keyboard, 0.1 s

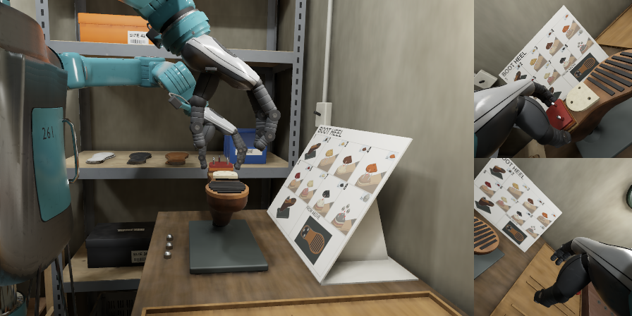R -9 47 484, 0 100 0, 99 0 14, 69, tips 15 5 124, 21 89 126, 4 89 125. L -36 140 828, 0 100 0, -99 0 -13, 65, tips 15 -7 124, 24 -87 125, 7 -87 125. Base. Camera 314, 0 15 99, 100 -2 0

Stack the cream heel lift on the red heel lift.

L> d1 s5
